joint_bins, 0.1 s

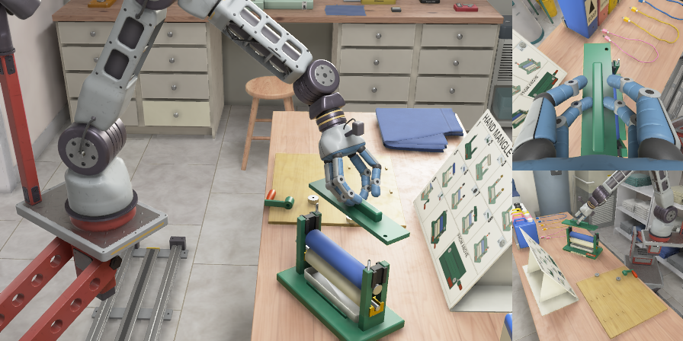R joints 62 22 106 125 -35 0, 470 -608 268, -21 -61 -76, -94 33 0, 28, tips 19 -22 146, 18 22 146, -18 14 144, -18 -14 145. Torso joints 404. Base. Camera -551 -1165 947, 68 55 -47, 63 -78 -1

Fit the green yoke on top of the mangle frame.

129 127 130 124 130 131 56 128 128 128 128 128 128 128 128 128 128 128 128 128 128 128 128
